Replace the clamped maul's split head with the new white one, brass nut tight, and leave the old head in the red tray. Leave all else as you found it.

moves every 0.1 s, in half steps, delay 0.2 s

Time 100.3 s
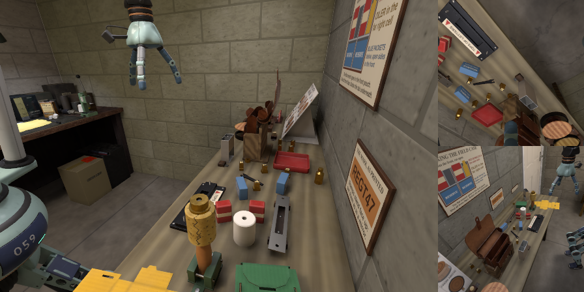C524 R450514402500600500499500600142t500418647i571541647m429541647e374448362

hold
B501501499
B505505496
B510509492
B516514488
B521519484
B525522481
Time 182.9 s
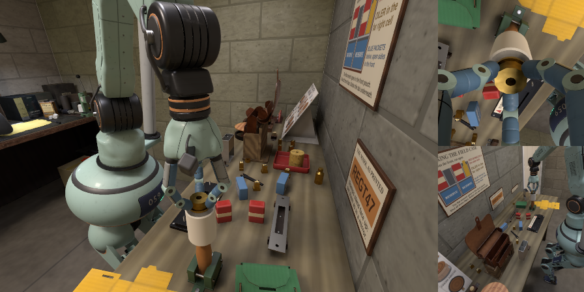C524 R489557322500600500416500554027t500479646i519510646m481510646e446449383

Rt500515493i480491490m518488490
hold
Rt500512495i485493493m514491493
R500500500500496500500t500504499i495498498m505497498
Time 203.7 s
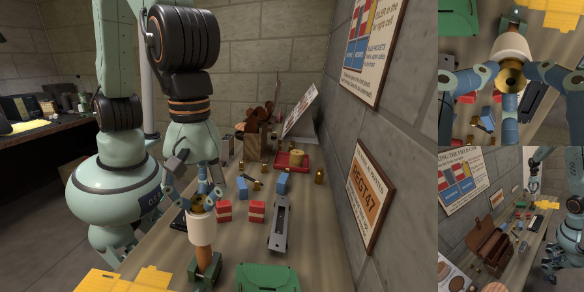C524 R488557322500600500423500563027t500479647i518511646m480510646e446449383

hold
hold
R498498501501498502500t500513495i487493494m514492494
R498498501500494500500t500504498i495498498m505497498
R501498502500490500500t500499500i501501500m499501500
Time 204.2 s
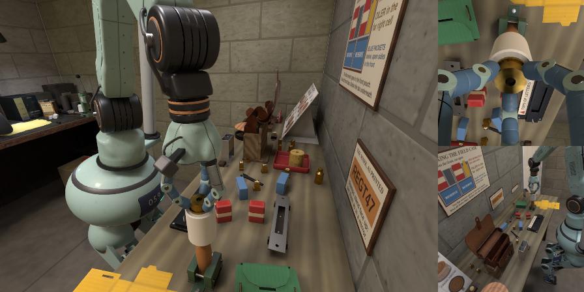C524 R488557322500600500428500569027t500478647i518511646m480510646e446449383

R499500503500482500500t500497500i503501500m498502500
R500500500500448500500t500496500i504502500m496503500
R500500500500412500500m497502500
R500500500500396500500t500497500i502501500m498501500
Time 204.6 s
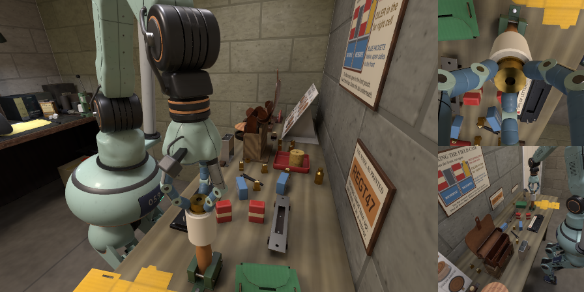C524 R488557322500600500423500563031t500476647i519512646m478510647e446449383

R500500500498396501500i502501500m500501500
R500500500498396501500
R500500500500392500500m500501500
R500500500500394500500
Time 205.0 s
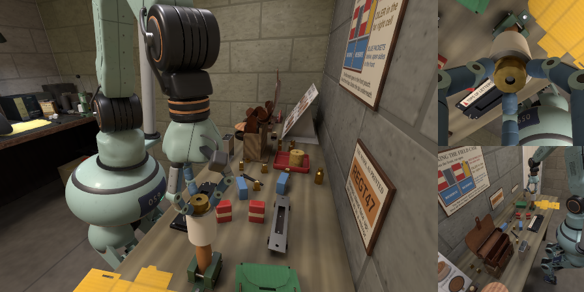C524 R488557322500600500400500496038t500472647i522513646m476512647e446449383

R500500500500396500500t500506500i497498501m505498500
R500500500500394500500
R500500500500400500500t500506499
R500500500500444500500t500504500i495497500m505498500
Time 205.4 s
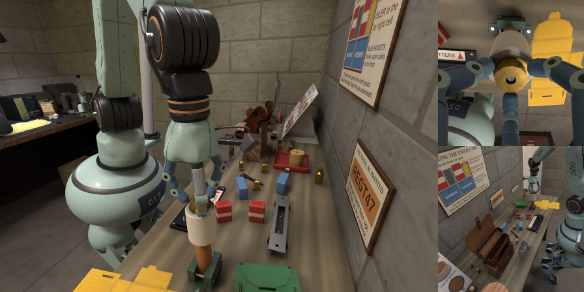C524 R488557322500600500434500425038t500473647i523514646m476513647e446449383

R500500500500488500500t500504498i496497498m503498498
R500500500500510500500t500509496i489493494m511494495
R500500500500522500500t500514493i482489490m517490490
R499500498500536500500t500516493i480489489m519489490
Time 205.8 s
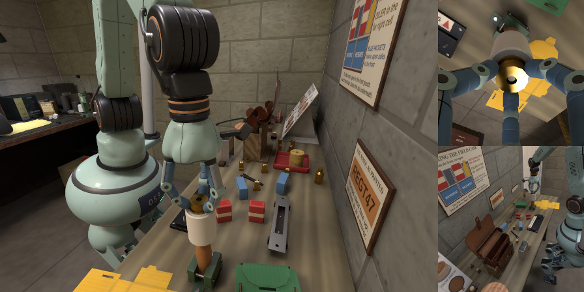C524 R488557322500600500473500404030t500477647i521512648m480511647e446449383

R499498498500548500500
R502498499500556500500i478492489m516488491
R501498497500556500500i477494490m514486491
R499498498500556500500i477496490m514484491
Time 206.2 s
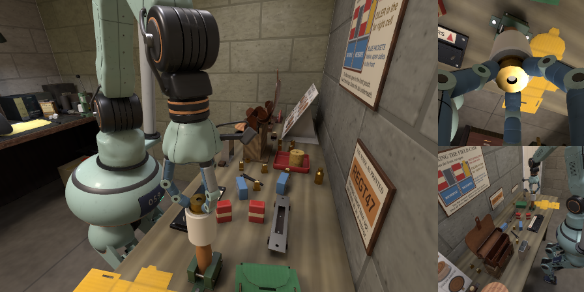C524 R488557322500600500450500413028t500478646i522509646m484513646e446449383

R499498498500552500500i477498490m512482490
R499498498500534500500i476500490m511480490
Ri476502490m509478490
Ri477504491m510476490
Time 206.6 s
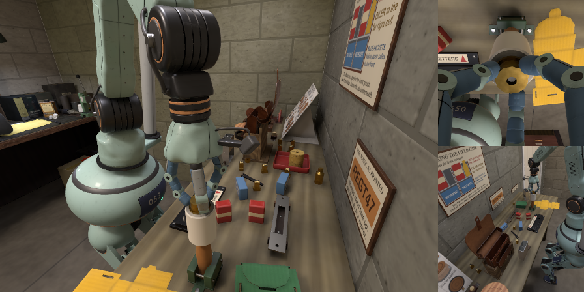C524 R489557322500600500420500440027t500479646i522505646m486516645e447449383

R496498502
R496498502500502500500t500519491i474502489m514472486
R497498503500514500500t500529484i464495478m525467475
R497498503500524500500t501532481i461493474m528465470
R497498503500528500500t501532480i461494474m528464469
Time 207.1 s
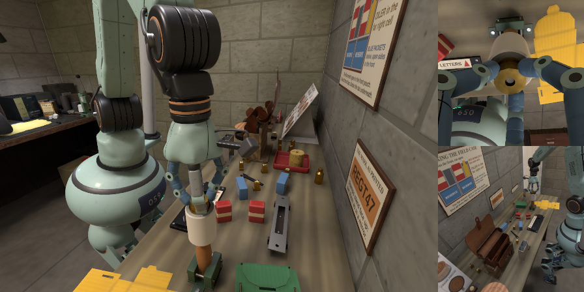C524 R489557322500600500417500445026t500478646i519506645m485516646e447449382

R495498504500528500500t501531480i461496474m528463468
R495498504500520500500t501531480i461498475m526462469
Ri461500475m525460469
Rt501530481i460501476m524459469
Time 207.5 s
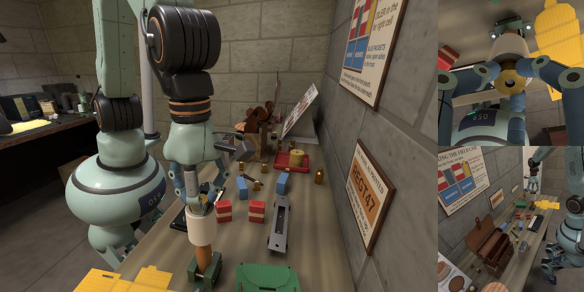C524 R489557322501600500408500461025t500480646i518503645m486518645e446449383

Rt501530481i460502476m523458469
R495498504501504502500t501530481i460503476m523457468
R495498504501516502500t501530481i460504476m523456468
R495498504500526500500t501530481i460505476
R495498504500520500500t501530481i459506476
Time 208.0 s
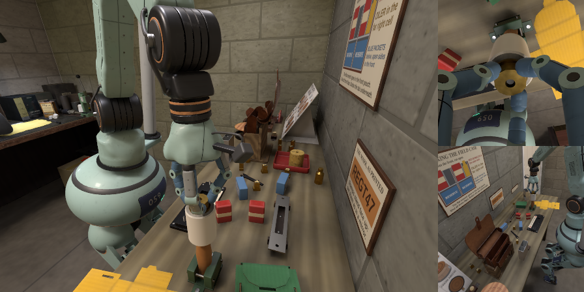C524 R489557322500600500407500464025t500480646i518503645m487518645e447449382

Rt502530481
Rt502530481
Rt502530481
Rt501523487i465499480m523462473
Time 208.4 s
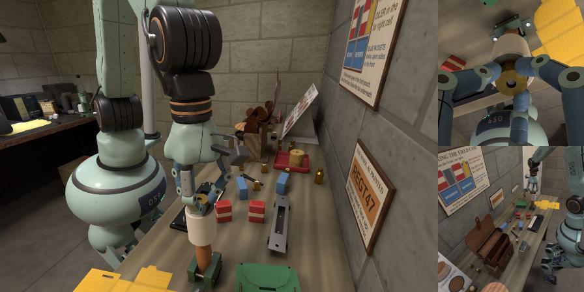C524 R489558322500600500403500474025t500481645i519502645m489520645e447449382

R493496503500500500500t500508496i490498496m510485493
R493496503500498500500t500499500i501500500m499501500
R496494502500498500500t500498500i502503500m497502500
R498492501t500497499i502505500m494503500
R498484501t500488500i510513501m485505501
R498472501t500486500i511515501m484499502
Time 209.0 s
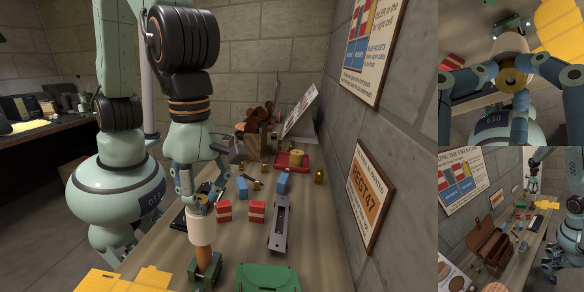C524 R489557322501600500404500472030t500477646i522501645m489521645e446449383

R497452503t500490501i508513501m487497502
R495436504t500497501i502506501m493495501
R484426509m497497500
R473424514t500501500m498498500
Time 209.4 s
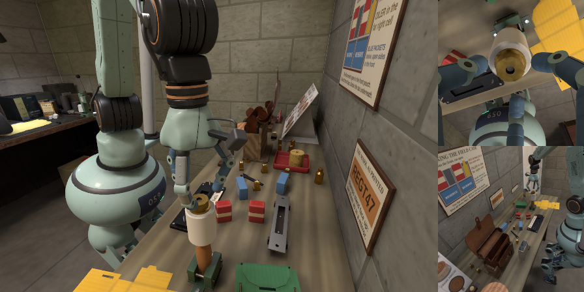C524 R488550322501600500404500473054t500464646i531516646m474521646e444447386

R469434518i499500500
R471452518
R479468512
R485480507
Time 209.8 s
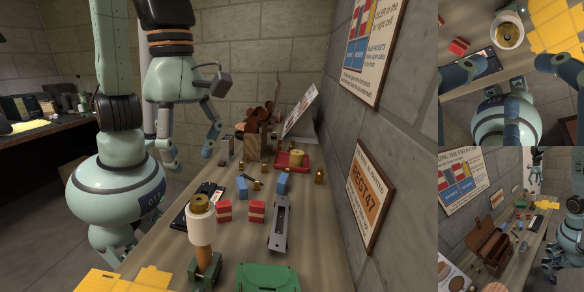C524 R483535325501600499404501473054t500465647i531517647m470518647e438444394

R493492503
R498498501
hold
hold
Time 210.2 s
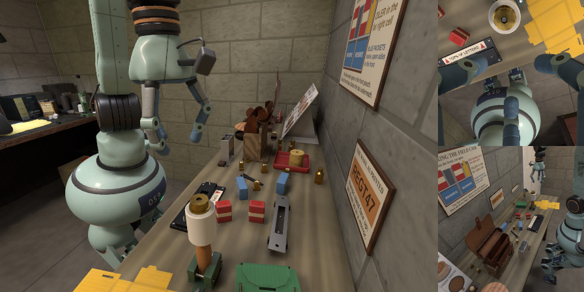C524 R479530327501600500404500472054t500465647i531517647m470518647e435444398

hold
hold
hold
R500502500
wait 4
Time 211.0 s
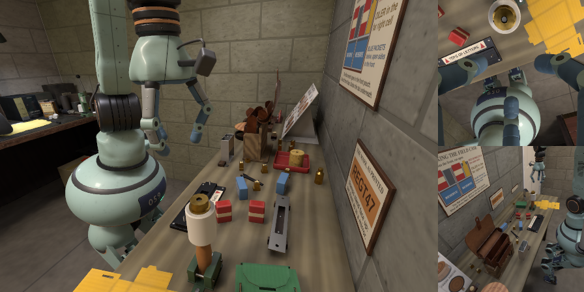C524 R480530327500600500404500472054t500465647i531517647m470518647e435444398

hold
hold
hold
hold
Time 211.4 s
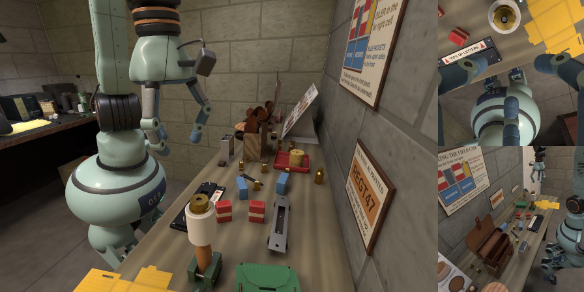C524 R480530327500600500404500472054t500465647i531517647m470518647e435444398

hold
hold
hold
hold
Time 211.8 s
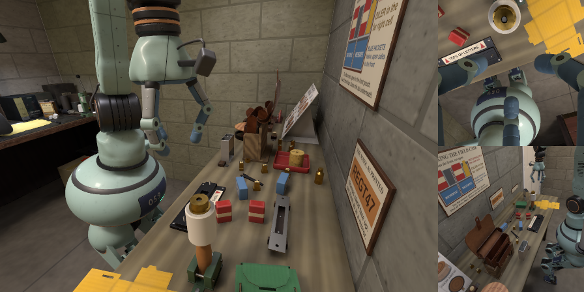C524 R480530327500600500404500472054t500465647i531517647m470518647e435444398

done
